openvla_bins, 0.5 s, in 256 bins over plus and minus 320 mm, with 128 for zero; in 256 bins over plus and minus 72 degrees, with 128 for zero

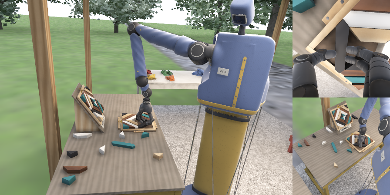R -11 208 1672, -6 93 36, -79 -27 55, 25, tips 0 -25 159, 15 22 161, -15 22 161. Base. Camera 1659, 6 -93 -35

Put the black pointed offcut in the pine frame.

128 129 129 128 128 128 17 128 125 130 128 130 129 128 130 129 128 128 128
